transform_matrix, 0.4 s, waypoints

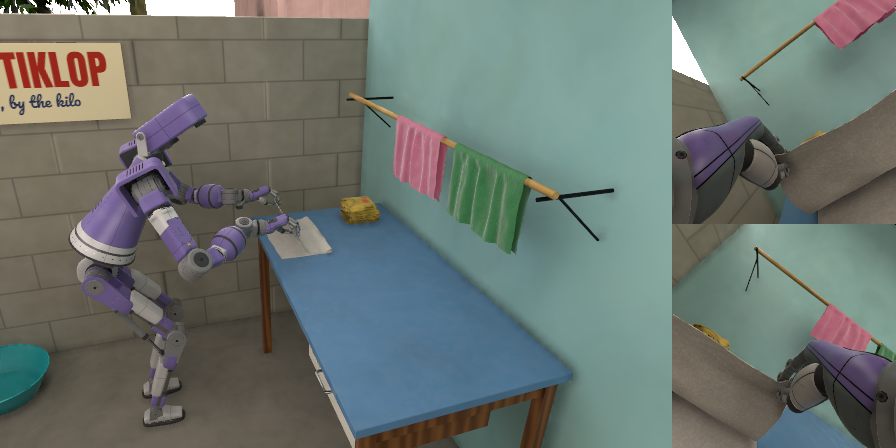R 614 -165 905, 74 0 -67, 67 0 74, 0, tips 17 48 121, 24 56 125, 4 54 124, -12 51 122. L 616 160 906, 74 0 -67, -67 -1 -74, 0, tips 15 -49 120, 21 -57 125, 4 -56 125, -12 -51 122. Base. Camera 118 -1976 1804, 32 85 -42, 94 -34 3
right matrix: 0.005 0.672 0.741 0.614 1.000 -0.004 -0.003 -0.165 0.001 0.741 -0.672 0.905; gripper: 0.000; thumb: 0.017 0.048 0.121; index: 0.024 0.056 0.125; middle: 0.004 0.054 0.124; ring: -0.012 0.051 0.122
left matrix: 0.003 -0.674 0.739 0.616 -1.000 -0.005 -0.001 0.160 0.005 -0.739 -0.674 0.906; gripper: 0.000; thumb: 0.015 -0.049 0.120; index: 0.021 -0.057 0.125; middle: 0.004 -0.056 0.125; ring: -0.012 -0.051 0.122
base: 0.000 0.000 0.000

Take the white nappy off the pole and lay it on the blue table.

right matrix: 0.005 0.698 0.716 0.588 1.000 -0.003 -0.005 -0.165 -0.001 0.716 -0.698 0.874; thumb: 0.019 0.070 0.109; index: 0.020 0.039 0.118; middle: 0.005 0.047 0.121
left matrix: 0.002 -0.698 0.716 0.589 -1.000 -0.004 -0.001 0.160 0.004 -0.716 -0.698 0.875; thumb: 0.019 -0.068 0.109; index: 0.020 -0.038 0.117; middle: 0.005 -0.049 0.121
